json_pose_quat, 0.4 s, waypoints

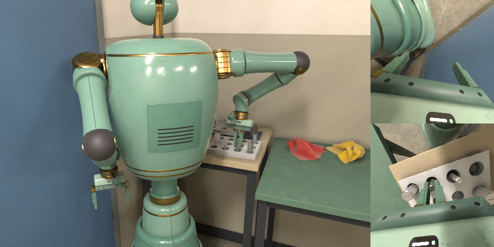R 144 -387 902, -13 14 -98, 72 70 0, 13. L 33 205 775, 0 0 -100, 0 100 0, 110. Base. Camera -1053 256 1448, 90 -29 -31, -31 -95 0
{"right": {"position": [0.144, -0.387, 0.902], "rotation": [0.090, -0.386, -0.917, -0.040], "gripper": 0.013}, "left": {"position": [0.033, 0.205, 0.775], "rotation": [0.002, -0.001, -1.000, 0.000], "gripper": 0.110}, "base": [0.000, 0.000, 0.000]}

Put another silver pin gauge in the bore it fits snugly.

{"right": {"position": [0.144, -0.387, 0.932], "rotation": [0.089, -0.387, -0.917, -0.036], "gripper": 0.000}, "left": {"position": [0.034, 0.205, 0.774], "rotation": [0.000, -0.004, -1.000, 0.003]}}
